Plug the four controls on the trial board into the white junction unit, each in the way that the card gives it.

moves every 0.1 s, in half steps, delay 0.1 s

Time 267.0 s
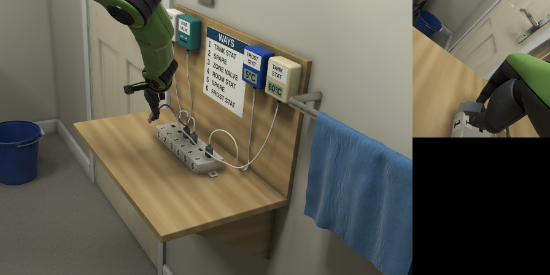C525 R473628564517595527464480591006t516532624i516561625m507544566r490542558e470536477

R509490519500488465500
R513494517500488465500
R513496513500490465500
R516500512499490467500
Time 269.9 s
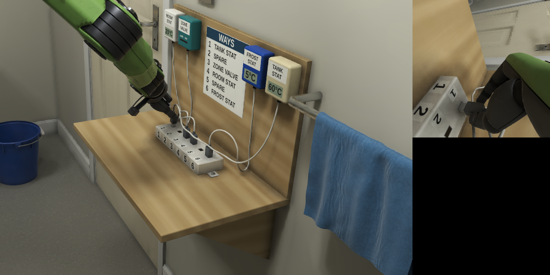C525 R483635572560573532450503587006t516532624i515561625m507544566r490542558e459554478

Rt500507498
Rt501509498i501493498m500500499
R502502501498500499500t501507498i501494499
Rt501508498i501493498r500500499
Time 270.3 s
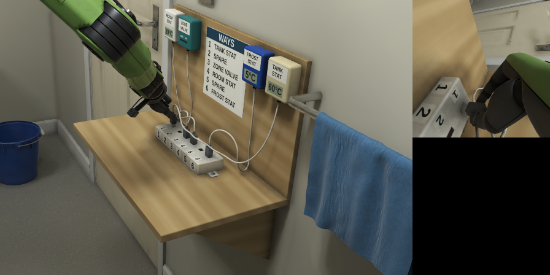C525 R483635571561573532450504587005t515533624i515562625m507544565r490542558e459555478

Rt501510497i501491497m500500498r500501499
Rt501511497i502489497
R501502498t502520493i503481493m499500500
R502502497499502502500t504531486i506470486m500500501
R503504495t505537481i507465481
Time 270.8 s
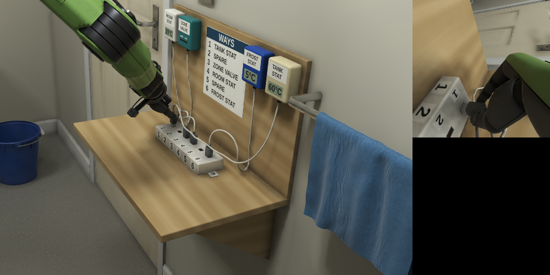C525 R483636571561573532450504587004t515534624i515561625m506544564r490543557e459555478

R503508495501502503500t505536482m500501499
R503510495501504505500r500500499
R505514491501506505500
R506516490500506504500
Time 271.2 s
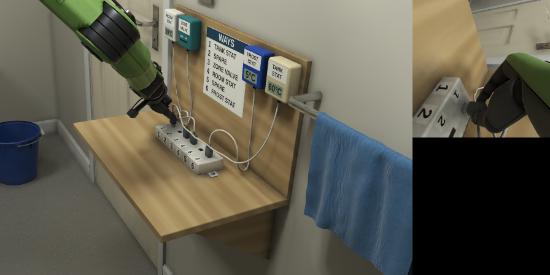C525 R483636571559574532452501588003t514535623i516561625m506545563r490543556e458556478

R506518490500506507500
R508518486500506507500
R509520485500508507500
R511522486498508508500
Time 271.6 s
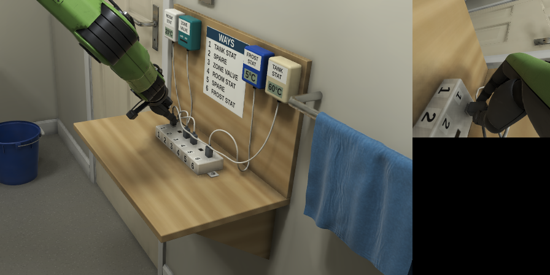C525 R483637571556576531454497589003t512536623i515562625m506545563r490543556e458556478

R511524486498508508500
R510524487499508506500
hold
hold
